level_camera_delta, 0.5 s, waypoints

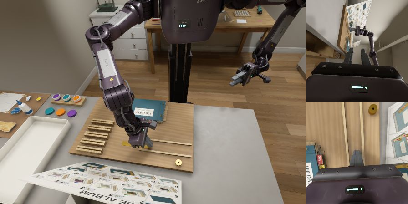R -64 613 317, 34 94 -6, -16 0 -99, 0. L 365 531 601, -86 0 -52, 0 -100 0, 24. Base. Camera 663, -6 73 68, 100 8 0

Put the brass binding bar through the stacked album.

R433494511500499500533 L499500500500500500499 B500500500
